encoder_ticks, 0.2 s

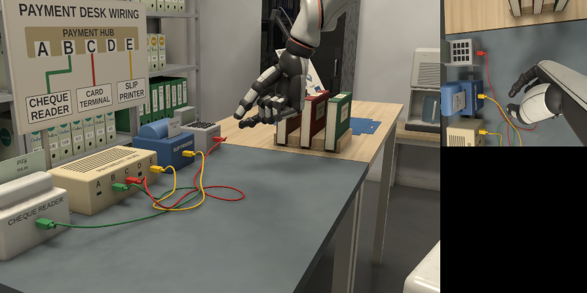R joints 16 11 108 9 50 67, 672 -59 1017, 50 67 -56, 1 -64 -77, 0, tips 21 62 175, 29 99 178, 10 64 89, -14 61 79, -31 60 72. Torso joints 490. Base. Camera 21 728 1223, 65 -71 -27, -74 -68 0
2235,2170,3273,2147,2617,2816,0,21,62,175,29,99,178,10,64,89,-14,61,79,-31,60,72,490,0,0,2048

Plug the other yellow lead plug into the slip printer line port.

2212,2113,3329,2086,2554,2877,1,20,62,175,29,99,178,10,65,89,-15,61,79,-30,59,72,490,0,0,2048
